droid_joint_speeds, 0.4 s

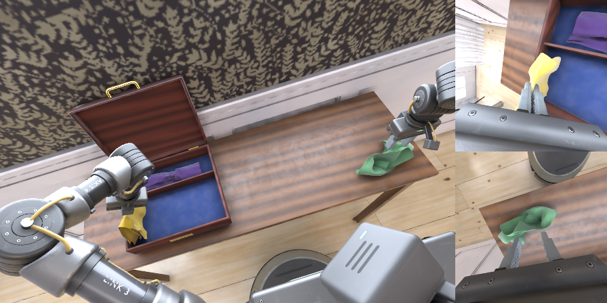R joints 135 55 -130 129 -73 18 -18, 405 -375 151, 0 0 -100, 6 100 0, 40. L joints 132 42 -148 112 -81 3 -34, 463 515 147, 0 50 -87, 1 -87 -50, 3. Torso joints 607. Base. Camera 128 145 883, 51 -1 -86, -26 -95 -15

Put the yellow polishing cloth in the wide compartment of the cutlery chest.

[0.00, 0.00, 0.00, 0.00, 0.00, 0.00, 0.00, 0.63, -0.16, -0.12, 0.05, 0.07, 0.02, -0.05, 0.23, 0.98, 0.000, 0.000, 0.000, 0.000]
